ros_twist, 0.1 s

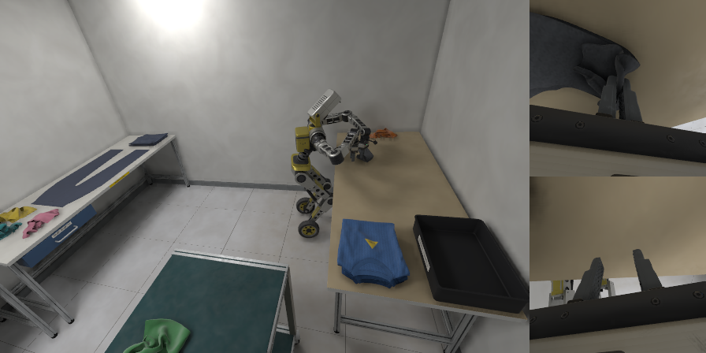R 287 -281 932, 0 0 -100, -4 -100 0, 42. L 405 -127 850, -10 -14 -99, -61 -77 17, 6. Base. Camera -172 -1970 1913, -11 84 -54, 99 5 -13

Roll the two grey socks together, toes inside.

right_twist: {linear: {x: 0.000, y: 0.000, z: 0.000}, angular: {x: 0.00, y: 0.00, z: 0.00}}
right_gripper: {position: 0.042}
left_twist: {linear: {x: 0.008, y: 0.005, z: 0.004}, angular: {x: -0.22, y: 0.20, z: -0.03}}
left_gripper: {position: 0.006}
cmd_vel: {linear: {x: 0.000, y: 0.000}, angular: {z: 0.00}}
